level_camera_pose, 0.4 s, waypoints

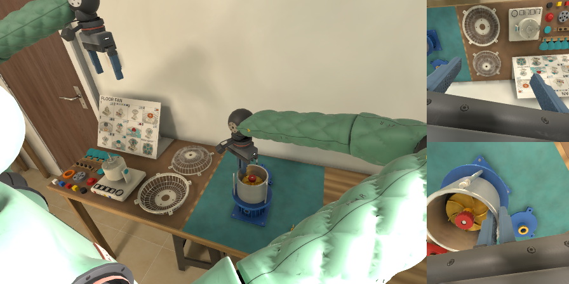R 59 609 644, 0 100 0, -62 0 79, 6. L -358 236 739, 0 100 0, -78 0 63, 110. Base. Camera 1571, -5 59 81, 100 8 0
R515652411500600500438500579006 L410559435500600500422500563110 B500500500

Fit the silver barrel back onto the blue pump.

R515652411500600500438500579024
